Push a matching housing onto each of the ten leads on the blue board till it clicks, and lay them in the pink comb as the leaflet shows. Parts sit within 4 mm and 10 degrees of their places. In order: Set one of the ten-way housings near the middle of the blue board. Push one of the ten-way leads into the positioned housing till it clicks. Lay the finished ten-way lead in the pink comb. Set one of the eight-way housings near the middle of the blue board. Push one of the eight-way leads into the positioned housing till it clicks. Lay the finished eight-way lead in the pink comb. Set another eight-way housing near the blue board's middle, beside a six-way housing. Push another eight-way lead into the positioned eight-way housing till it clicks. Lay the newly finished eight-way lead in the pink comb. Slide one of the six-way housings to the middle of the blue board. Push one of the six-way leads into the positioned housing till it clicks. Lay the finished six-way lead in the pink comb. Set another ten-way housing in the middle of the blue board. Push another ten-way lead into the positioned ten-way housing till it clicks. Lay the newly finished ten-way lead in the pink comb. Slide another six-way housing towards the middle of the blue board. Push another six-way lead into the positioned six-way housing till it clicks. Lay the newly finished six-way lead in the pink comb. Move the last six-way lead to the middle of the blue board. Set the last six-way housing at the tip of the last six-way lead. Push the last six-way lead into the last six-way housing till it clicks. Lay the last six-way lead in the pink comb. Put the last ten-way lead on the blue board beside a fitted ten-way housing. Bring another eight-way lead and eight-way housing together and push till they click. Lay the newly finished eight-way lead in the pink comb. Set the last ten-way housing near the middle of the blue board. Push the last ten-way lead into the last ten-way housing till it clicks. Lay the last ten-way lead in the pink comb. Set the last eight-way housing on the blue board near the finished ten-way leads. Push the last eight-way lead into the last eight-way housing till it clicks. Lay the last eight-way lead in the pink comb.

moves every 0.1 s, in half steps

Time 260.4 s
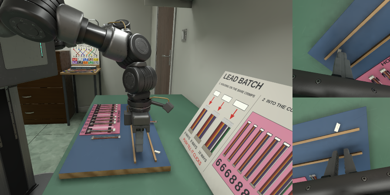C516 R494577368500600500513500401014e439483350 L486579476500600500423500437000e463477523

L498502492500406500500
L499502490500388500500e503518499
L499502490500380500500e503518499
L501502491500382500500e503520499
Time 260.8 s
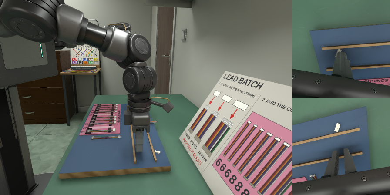C516 R494577368500600500513500401014e439484350 L486579474500600500492500400000e463481523

L502502494500390500500e503524499
L503502495500416500500
L502502497500444500500
L501502498500470500500
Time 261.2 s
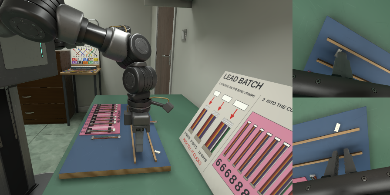C516 R494577368500600500513500401014e439484350 L487579474500600500540500408000e464484523

hold
L499492502
L499484502
L500484500
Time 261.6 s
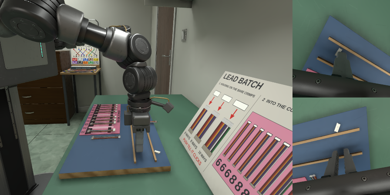C516 R495577368500600500513500401014e439484350 L487578474500600501545500411000e464484524

hold
hold
hold
L501488503500520500500
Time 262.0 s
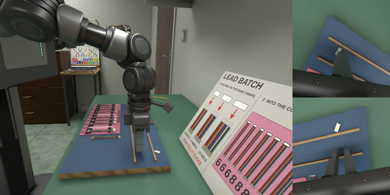C516 R495577368500600500513500401014e439483350 L487577474500600501544500410000e463483524

L499478504500542500500
L499476509500572500500e494466506
L498484511500596500500
L498490513500612500500
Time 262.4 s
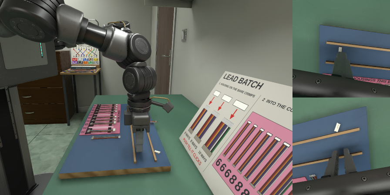C516 R494577368500600500513500401014e439484350 L487573475500600500503500400000e463478525

L498496513500616500500
L498498513500618500500
L500500512500616500500e496478499
L500500512500614500500e496478499
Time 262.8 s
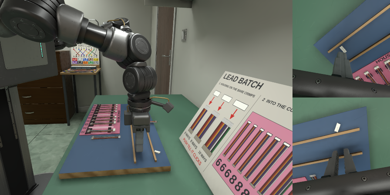C516 R495577368500600500513500401014e439484350 L486573478500600500424500435000e462474526

L500502512502610501500e497480498
L500504512500590500500e497492505
L500506507500564500500e499508509
L499504504500534500500
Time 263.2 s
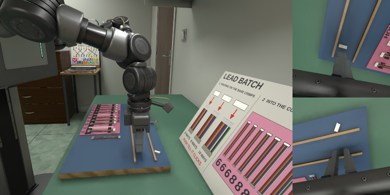C516 R495577368500600500513500401014e439484350 L486574480500600500401500485000e461473526

hold
hold
hold
hold
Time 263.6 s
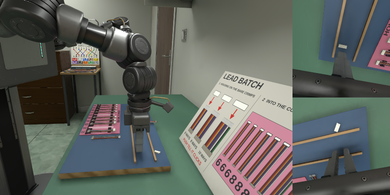C516 R495577368500600500513500401014e439484350 L486574480500600500401500487000e461473527

L500514486
L501526472
L502528475
L502520489
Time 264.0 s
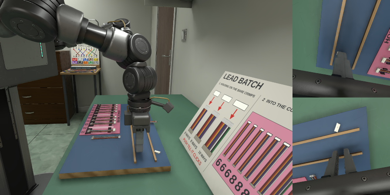C516 R495577368500600500513500401014e439484350 L487578476500600500401500487000e463476523

L500514500
L499510502
hold
hold
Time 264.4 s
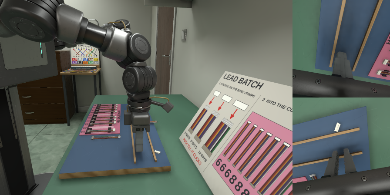C516 R494577368500600500513500401014e439484350 L487579476500600500401500487000e463477522

L493504500
L487504498
L479504499
L479504499
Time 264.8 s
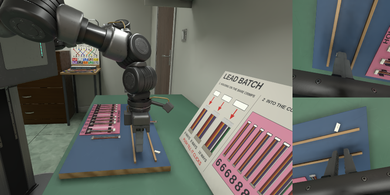C516 R494577368500600500513500401014e439484350 L485579476501600500401501487000e463477523

hold
L493502500
L497494501
L499484502500500500528
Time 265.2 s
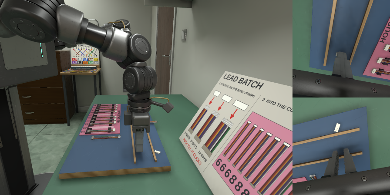C516 R495577368500600500513500401014e439484350 L483579475500600500401500487000e463477523

L503472509
L504468517500498500500
L501478513
L501492506
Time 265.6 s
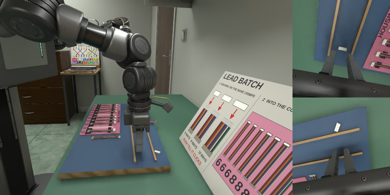C516 R494577368500600500513500401014e439484350 L483574478500600500401500486028e461474526

hold
hold
hold
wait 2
L500500500500500500503
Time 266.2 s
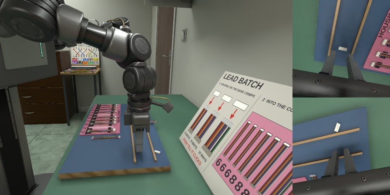C516 R495577368500600500513500401014e439484350 L484574478500600500401500486028e461474526

hold
L498506499
L496518495500500500497
L496526495
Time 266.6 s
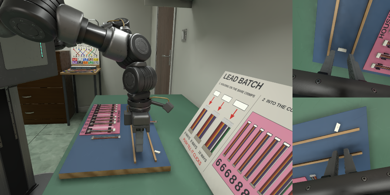C516 R494577368500600500513500401014e439484350 L483576477500600500401500486029e462475526

L498528496
L500522500
L500514500
L500506500
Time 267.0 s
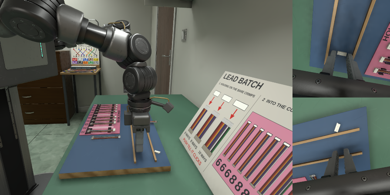C516 R495577368500600500513500401014e439484350 L483580477500600500401500486026e462478525

hold
L499500502500500500474
hold
hold
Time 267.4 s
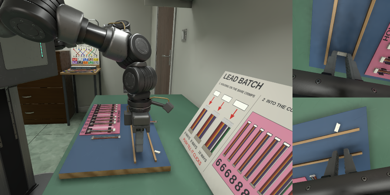C516 R495577368500600500513500401014e439484350 L483580477500600500401500486022e462478525

L500500500
L500494500
L500482500
L499472487500492500500
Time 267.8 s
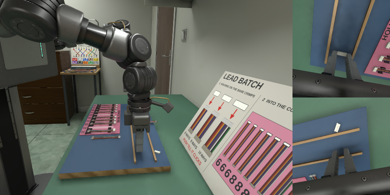C516 R495577368500600500513500401014e439484350 L483579477500600500401500486022e462477525

L497468467500478500500
L496472433500454500500
L497480398500430500500
L496488374500414500500
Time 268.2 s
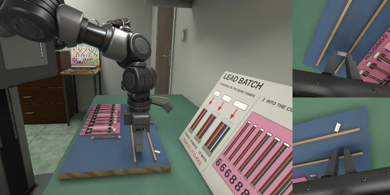C516 R494577368500600500513500401014e439484350 L483573462500600500412500452022e464476517

L494494362500408500500
L494498362500406500500
L494500362500404500500e498524372
L495504365500404500500e485508369
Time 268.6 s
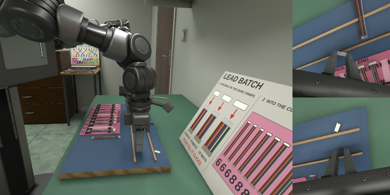C516 R495577368500600500513500401014e439483350 L482573435499600500459500409022e465481492

L494508367498406499500e476514368
L495514382499418497500
L496522411498438499500
L498526448498462499500
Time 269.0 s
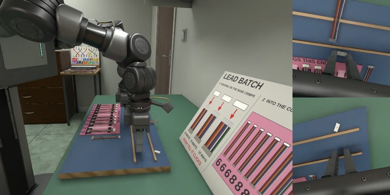C516 R494577368500600500513500401014e439483350 L480576414499600500508500400022e460485469

L501526479
L501520496
L502514501500500500500
L499508502500500500515
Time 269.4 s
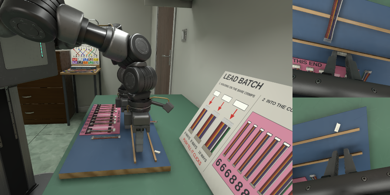C516 R495577368500600500513500401014e439484350 L481580413500600500513500401022e459489466

L499504502500500500506
hold
hold
L501500498500500500500
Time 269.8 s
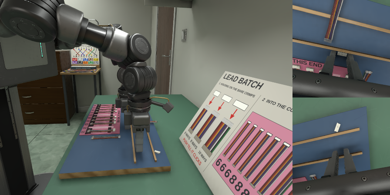C516 R494577368500600500513500401014e439484350 L481580413500600500513500401028e459489466

hold
L500494500
L500482500
L505472510
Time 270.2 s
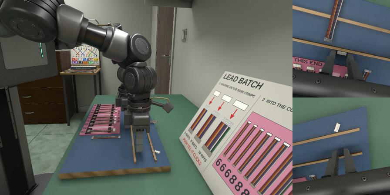C516 R495577368500600500513500401014e439484350 L481578413500600500513500401028e459489466

L512468525
R493494507500500500509 L524472551e514468545
R481484521 L538478577
R461478541500502500500 L548486598
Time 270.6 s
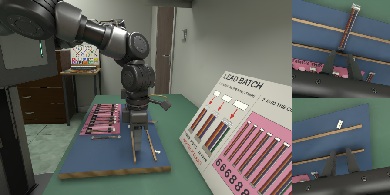C516 R492575370500600500513500401023e439482349 L486573424500600500513500401028e462483474

R440480563 L551494605
R424486580500502500500 L553502606
R420494582500504500500 L552508603
R427502572 L545514589
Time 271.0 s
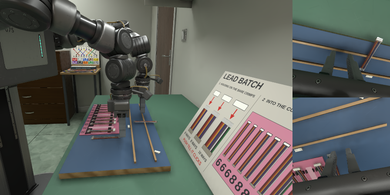C516 R480573383501600500511499401023e437479346 L495574442500600500513500401028e465482491

R445506555 L533522570
R465506535 L520526542
L510524518
L503520502
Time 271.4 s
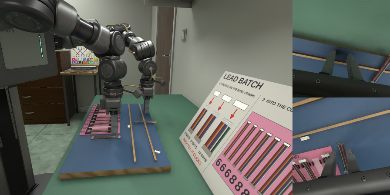C516 R472574391500600500511500401023e438479347 L500579452500600500513500401028e466485497

R500500500 L500514500
hold
L499502502
L498500499
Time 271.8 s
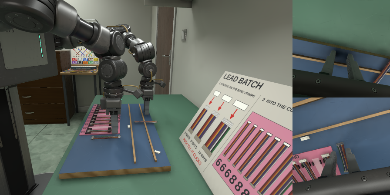C516 R472574391500600500511500401023e438479347 L500580452500600500513500401028e466486497

hold
hold
R498512499500498500500 L500500500
R496526499500496500500
